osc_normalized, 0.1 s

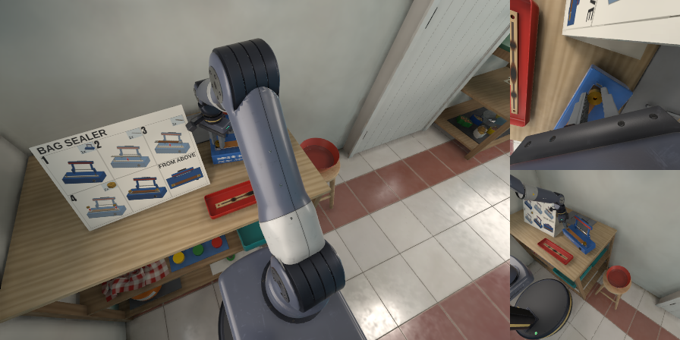R 594 42 96, 0 0 -100, 79 61 0, 25. Base. Head -22 54. Camera 9 127 724, 54 -22 -81, -37 -93 0

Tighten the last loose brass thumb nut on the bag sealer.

[0.000, 0.000, 0.000, 0.002, 0.003, -0.003, 1.00, 0.000, 0.000, 0.000, 0.000, 0.000]
